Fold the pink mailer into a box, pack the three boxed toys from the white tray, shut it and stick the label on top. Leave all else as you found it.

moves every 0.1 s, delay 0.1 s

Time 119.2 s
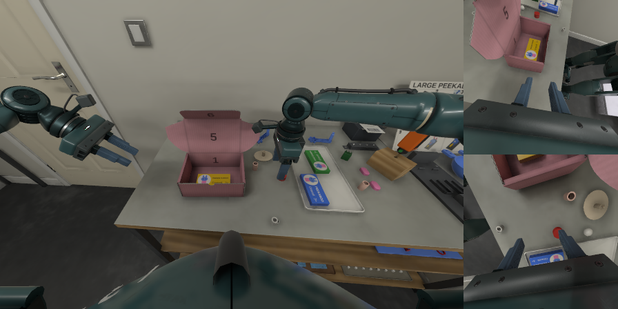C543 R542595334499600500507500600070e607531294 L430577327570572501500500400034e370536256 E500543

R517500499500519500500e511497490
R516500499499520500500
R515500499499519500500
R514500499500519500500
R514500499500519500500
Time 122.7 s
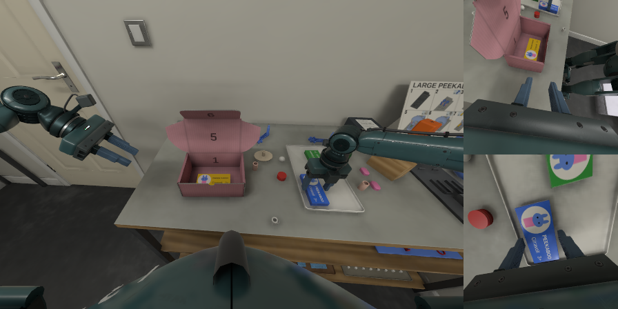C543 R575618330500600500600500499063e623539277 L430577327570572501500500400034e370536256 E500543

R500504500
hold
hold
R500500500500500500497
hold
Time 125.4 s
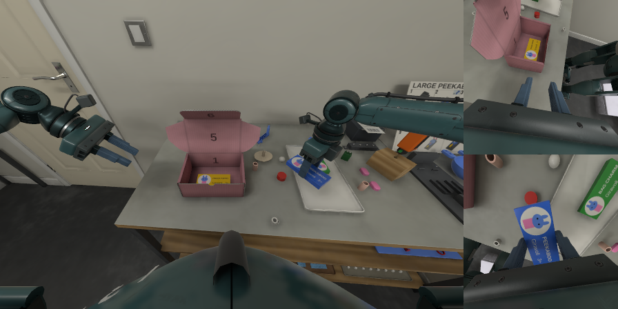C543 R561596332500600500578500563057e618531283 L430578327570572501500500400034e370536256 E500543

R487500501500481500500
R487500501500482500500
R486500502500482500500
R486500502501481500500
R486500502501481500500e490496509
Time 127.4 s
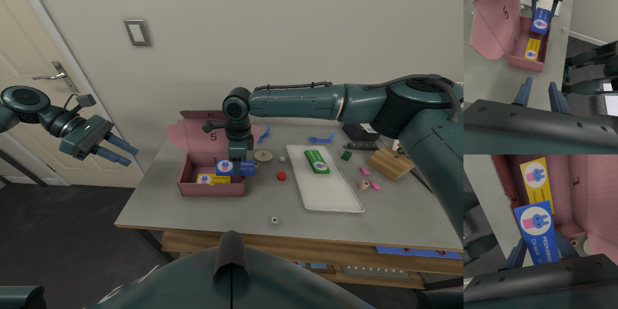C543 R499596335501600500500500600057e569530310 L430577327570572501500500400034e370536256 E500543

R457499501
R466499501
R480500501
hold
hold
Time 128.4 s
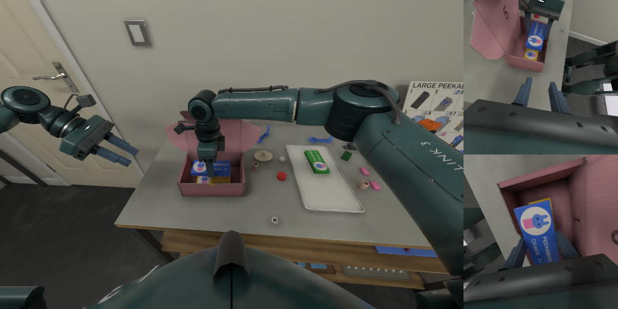C543 R484602337500600500501500600057e555536311 L430578327570572501500500400034e370536256 E500543

R500528504e497511500
R500522503
R500518503
R500515502
R500512502500499500513
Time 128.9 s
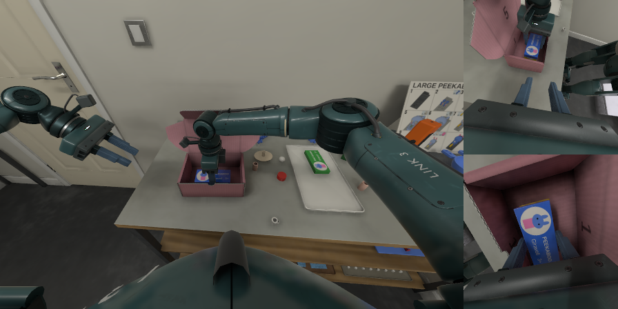C543 R484613338500600500501500600057e553541311 L430578327570572501500500400034e370536256 E500543

R500507501
hold
hold
hold
hold
R501477498
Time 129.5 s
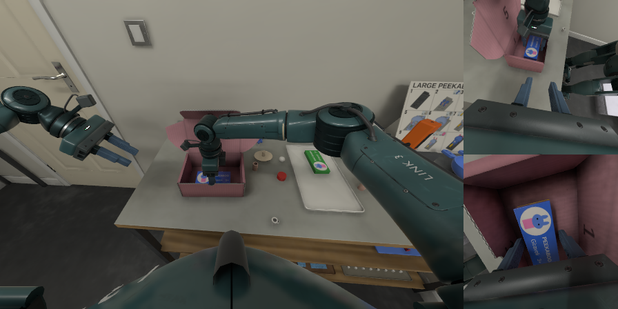C543 R484615339500600500500500600070e553542311 L430578327570572501500500400034e370536256 E500543

R504456496
R515452493
R529465490e533476498
R543481492e543483496
R552492495e550492493
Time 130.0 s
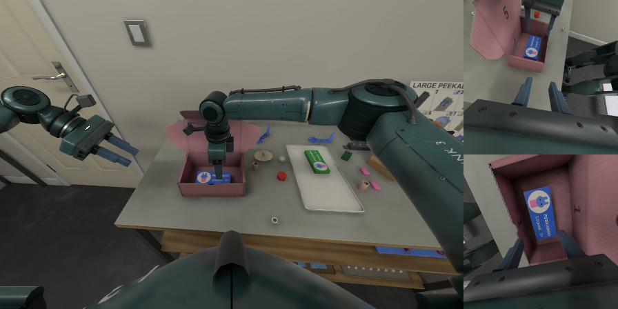C543 R496596335500600500500500600070e567531311 L430578327570572500500500400034e370536256 E500543

R555499498e553497489
R557500499e550496486
R556499499
R556499501
R556499504
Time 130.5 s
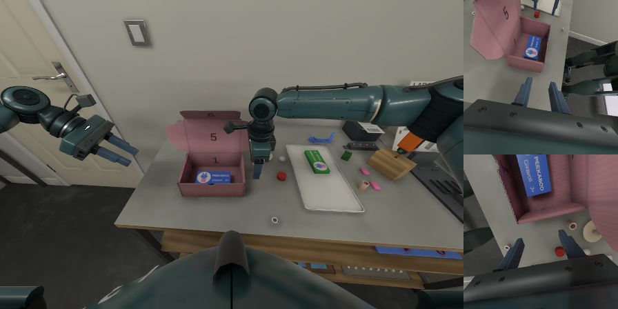C543 R525596335500600500500500600070e593530303 L430577327570572501500500400034e370536256 E500543

R553500507500501500500
R545500509500506500500
R536500509500512499500e519499486
R528499509500516499500e512497490
R524499509500518500500e509497492
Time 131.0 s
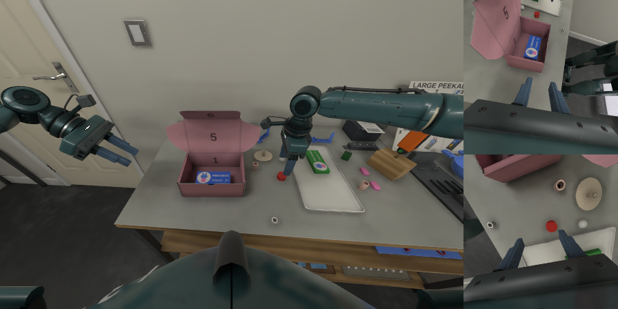C543 R547595339500600500514500599070e607531294 L430578327570572501500500400034e370536256 E500543

R522500510500519500500e508499493
R522500510500520500500e507501494
R522500510500520500500
R521500511500520500500
R521500512500519500500
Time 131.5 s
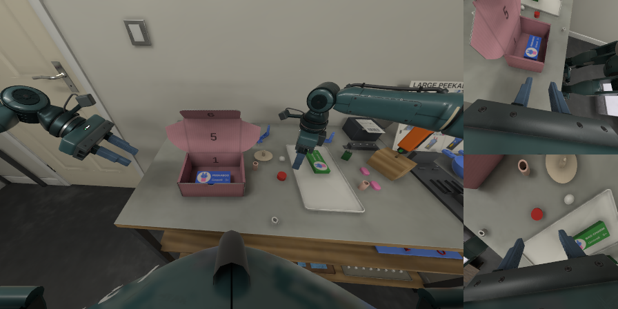C543 R559595345500600500548500588070e611531290 L430577327570572501500500400034e370536256 E500543

R521500512500519500500
R521500513500519500500
R521500513500520499500
R521500514500520499500
R521500514500519500500
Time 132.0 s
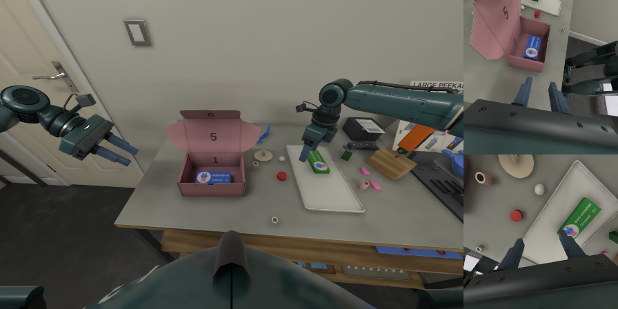C543 R570595352500600500576500565070e612532289 L430577327570572501500500400034e370536256 E500543

R521500514500519500500e499499501
R520500514500519500500e498499502
R520500514500520500500e497499503
R520500514500520500500
R521500514501519500500
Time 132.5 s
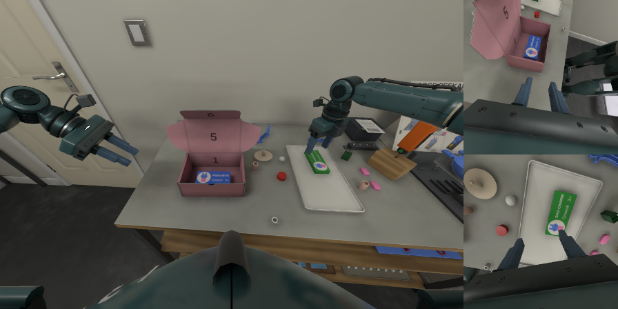C543 R581595359500600499594500534070e611532290 L430577327570572500500500400034e370536256 E500543

R521500514501519500500
R521500514500519500500
R519500513500518500500
R512500508500511499500
R504500503500504499500
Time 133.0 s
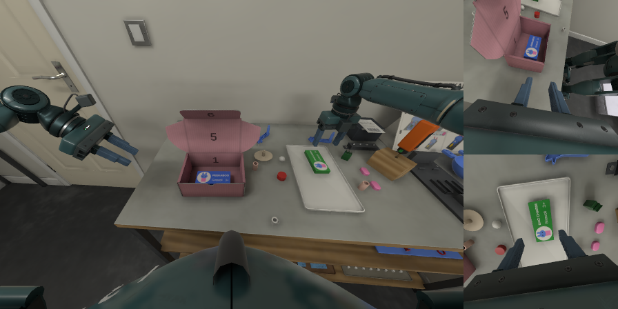C543 R591595365500600500600500504070e609533292 L430577327570572501500500400034e370536256 E500543

hold
R500500500
R501503500
R501517499500501500500
R500532498
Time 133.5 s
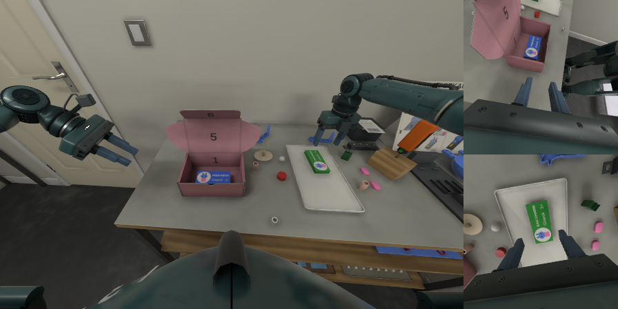C543 R591598365500600500600500503070e609534293 L430577327570572501500500400034e370536256 E500543

R500537498500501500500e499512502
R500532498501501500500
R500525499
R500521499
R500516500
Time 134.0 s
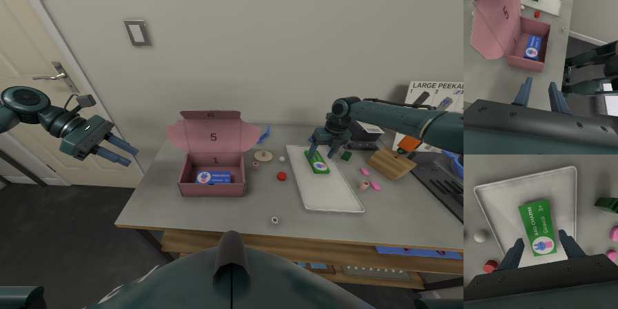C543 R591614364500600500600500501070e609541293 L430578327570572501500500400034e370536256 E500543

R500513500500500500497
R500508500
R500505501
R500503501500500500497
R500504500
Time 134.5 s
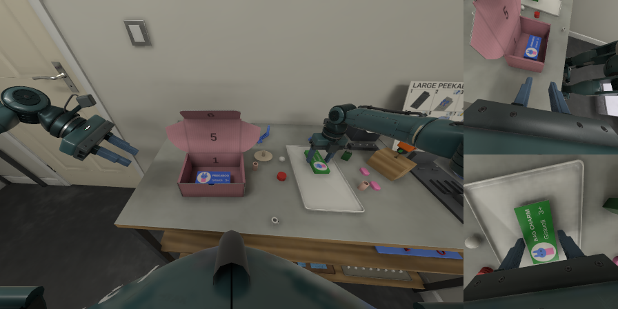C543 R591618365500600500600500501064e608543294 L430578327570572501500500400034e370536256 E500543

hold
hold
R500500500500500500497
hold
R500500500500500500497
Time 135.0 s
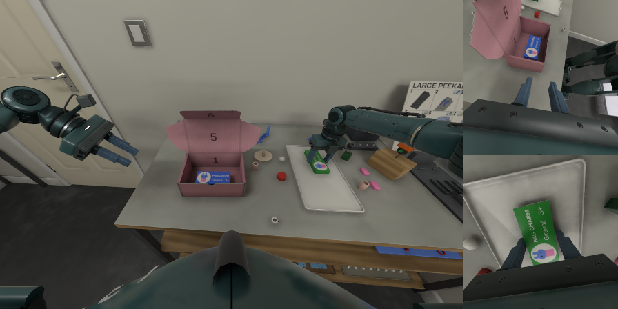C543 R591619365500600500600500501061e608543294 L430578327570572501500500400034e370536256 E500543

hold
R500500500500500500497
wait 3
R500487500
R500472499
R498458499
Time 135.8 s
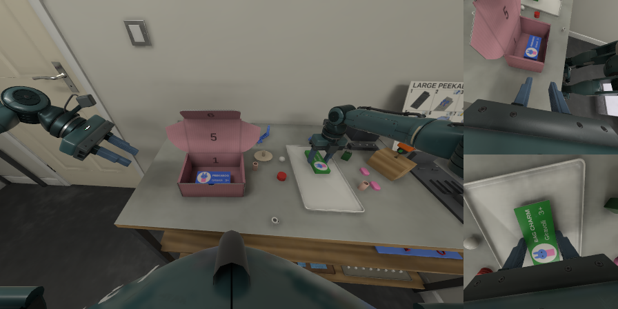C543 R591616365500600500600500501057e609541293 L430578327570572500500500400034e370536256 E500543

R496454497e505476494
R491462495500495500500
R487473492500489500500
R485485490499484500500
R485492490499482500500
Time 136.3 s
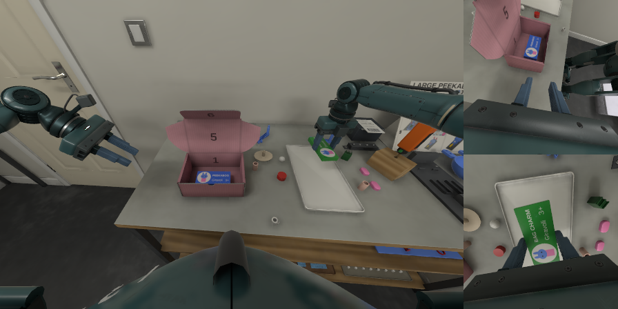C543 R587597362500600501599500511057e611533290 L430577327570572500500500400034e370536256 E500543

R483497489500481500500
R481499488500481500500
R480500487500481500500
R480500487500481501500
R480500487500481501500
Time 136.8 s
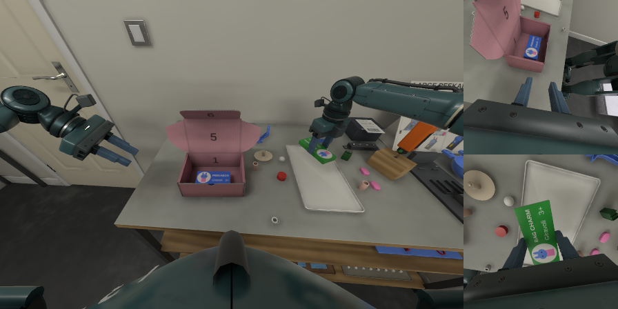C543 R578595356500600500590499545057e613532289 L430577327570572501500500400034e370536256 E500543

R480501487499481500500e500497499
R480501487499481500500e499496500
R480500487500481500500
R480499487500481500500
R480500488500481500500
